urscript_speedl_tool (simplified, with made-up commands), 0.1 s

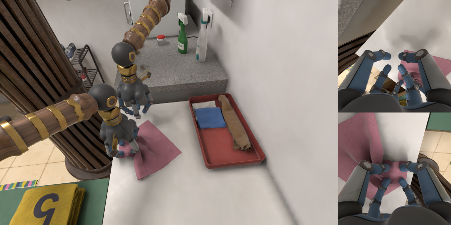R -210 581 344, 0 100 -1, -81 1 58, 46, tips 0 -33 178, 32 0 178, 0 32 178, -31 0 178. L -177 541 512, -1 100 -4, 98 2 17, 37, tips 0 29 178, 27 0 178, 0 -28 178, -27 0 178. Base. Camera 1419, -4 74 68, 100 5 0

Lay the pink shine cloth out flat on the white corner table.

right: speedl(in_tool([0.000, 0.000, 0.000, 0.00, 0.00, 0.00]), a=5)
right: rq_move(193)
right: set_thumb([0.000, 0.000, 0.000])
right: set_index([0.000, 0.000, 0.000])
right: set_middle([0.000, 0.000, 0.000])
right: set_ring([0.000, 0.000, 0.000])
left: speedl(in_tool([-0.045, 0.043, 0.011, 0.18, -0.10, 0.24]), a=5)
left: rq_move(216)
left: set_thumb([0.000, 0.004, 0.010])
left: set_index([0.015, 0.000, 0.011])
left: set_middle([0.000, -0.015, 0.011])
left: set_ring([-0.014, 0.000, 0.011])
set_base([0.000, 0.000, 0.00])
